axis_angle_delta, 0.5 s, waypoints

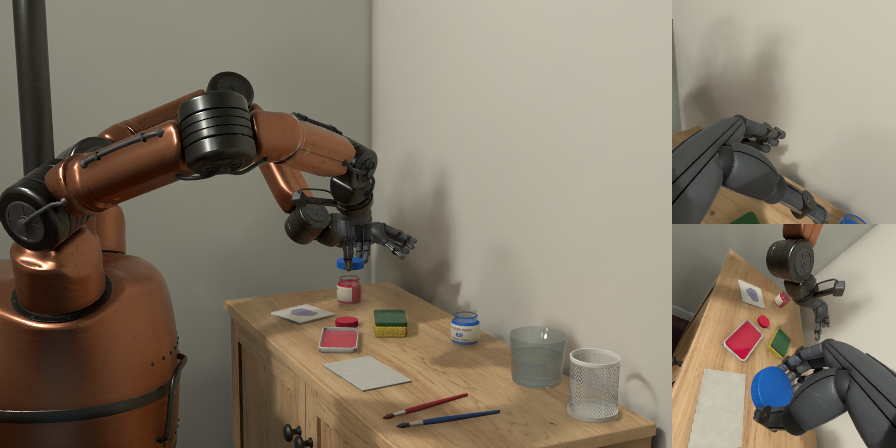R 499 -4 215, 0 0 -100, 24 97 0, 39, tips 12 13 104, 18 66 105, 3 64 106, -10 58 102. L 634 261 174, 85 -28 -45, -35 -94 -7, 81, tips 13 9 104, 18 -87 105, 3 -88 105, -11 -88 102. Camera 352 -1654 618, 7 98 -20, 100 -7 0

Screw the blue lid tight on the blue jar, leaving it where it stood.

right position: 0.0 0.0 0.0; rotation: 0.00 -0.01 1.00 53.6; gripper: 2.5; thumb: 0.1 2.3 -0.6; index: -0.1 -1.5 -0.3; middle: 0.0 -0.9 -0.2; ring: 0.0 0.0 0.0
left position: 4.6 -5.8 -7.5; rotation: -0.79 -0.60 0.14 4.9; thumb: 0.0 0.0 0.1; index: 0.0 -0.1 0.0; ring: 0.0 -0.1 0.0
